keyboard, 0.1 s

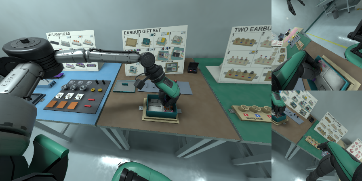R 470 186 -43, 0 100 0, 15 0 99, 96, tips 15 -12 123, 21 106 124, 4 106 125, -13 107 122, -28 104 102. L 112 354 238, 0 100 -1, -89 1 45, 0, tips 15 -39 125, 17 -50 125, 6 -43 70, -10 -40 62, -22 -40 56. Base. Camera 420, -6 72 69, 100 8 0

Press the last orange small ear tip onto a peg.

L> f2
